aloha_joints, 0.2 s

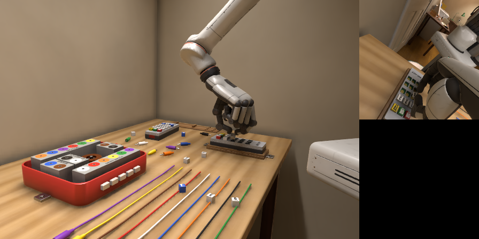R joints -32 37 94 -38 103 141, 467 203 57, 0 0 -100, -75 -66 0, 0, tips 25 51 155, 27 79 158, 9 64 92, -14 59 82, -31 59 74. Torso joints 493. Base. Camera -249 635 281, 92 -32 -21, -32 -95 3
[-0.557, 0.649, 1.645, -0.660, 1.790, 2.457, 0.00, 0.025, 0.051, 0.155, 0.027, 0.079, 0.158, 0.009, 0.064, 0.092, -0.014, 0.059, 0.082, -0.031, 0.059, 0.074, 0.493, 0.000, 0.000, 0.000]

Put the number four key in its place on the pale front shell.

[-0.557, 0.640, 1.640, -0.669, 1.811, 2.447, 0.00, 0.026, 0.064, 0.149, 0.028, 0.067, 0.151, 0.009, 0.064, 0.091, -0.015, 0.061, 0.081, -0.031, 0.059, 0.074, 0.493, 0.000, 0.000, 0.000]
